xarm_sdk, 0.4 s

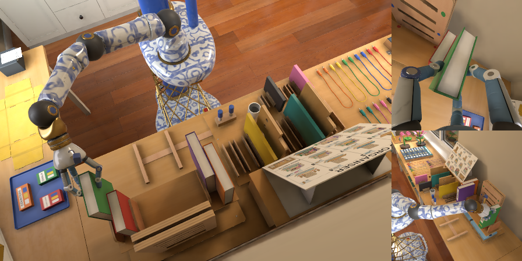R 612 -466 363, 76 1 -65, 3 -100 2, 30, tips 0 -35 146, 13 10 143, -14 10 143. Base. Camera 929 -170 1129, -42 9 -90, 39 92 -9
arm.set_servo_cartesian([611.7, -465.9, 362.9, 178.6, -49.2, 2.5])
arm.set_gripper_position(179)
arm.move_thumb(0.0, -34.8, 146.0)
arm.move_index(13.4, 10.4, 142.9)
arm.move_middle(-14.1, 9.7, 142.6)
base.move(0.0, 0.0, 0.0)

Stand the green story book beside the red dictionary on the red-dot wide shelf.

arm.set_servo_cartesian([610.6, -465.7, 358.3, 178.8, -49.4, 2.4])
arm.set_gripper_position(89)
arm.move_thumb(0.0, -6.9, 134.1)
arm.move_index(15.1, -6.6, 138.6)
arm.move_middle(-15.5, -6.2, 139.0)
base.move(0.0, -0.2, 0.0)
